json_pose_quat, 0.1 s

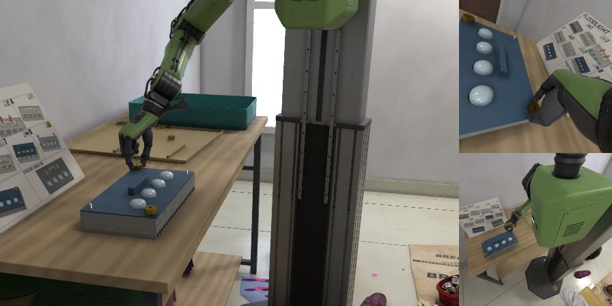R 283 -387 67, 1 -1 -100, 93 -38 1, 10, tips 11 30 125, 17 66 126, 7 45 69, -10 42 62. Base. Camera 1269 363 461, -86 -42 -28, -44 90 2
{"arm": {"position": [0.283, -0.387, 0.067], "rotation": [0.004, 0.830, 0.558, 0.001], "gripper": 0.010, "thumb": [0.011, 0.030, 0.125], "index": [0.017, 0.066, 0.126], "middle": [0.007, 0.045, 0.069], "ring": [-0.010, 0.042, 0.062]}, "base": [0.000, 0.000, 0.000]}

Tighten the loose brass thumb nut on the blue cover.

{"arm": {"position": [0.283, -0.386, 0.068], "gripper": 0.000, "thumb": [0.014, 0.029, 0.125], "index": [0.015, 0.067, 0.126], "ring": [-0.010, 0.042, 0.061]}}
